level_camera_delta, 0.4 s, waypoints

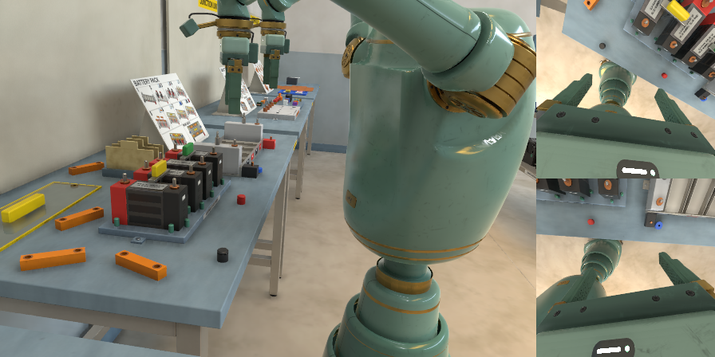R 10 93 1159, 0 100 0, -15 0 99, 110. L -64 110 818, 0 100 0, -15 0 99, 110. Base. Camera 397, 2 30 95, 100 -5 0

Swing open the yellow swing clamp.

R499500500500500500500 L499500500 B548499453
